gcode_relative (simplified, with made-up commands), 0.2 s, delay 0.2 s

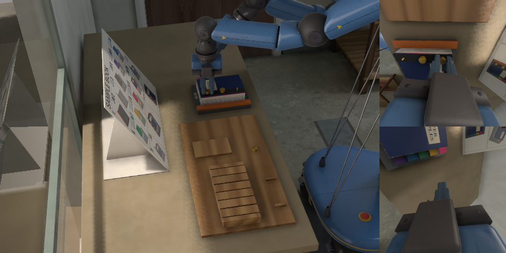R 602 -168 109, 64 6 -76, 76 0 64, 0. L 665 9 76, 0 0 -100, 99 -17 0, 16. Base. Camera 877 1413 1109, -8 -76 -64, -99 14 -5

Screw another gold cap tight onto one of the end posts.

T2 G91 G1 X0.0 Y-0.6 Z-0.1 A-0.5 B0.2 C-25.3 S0.0
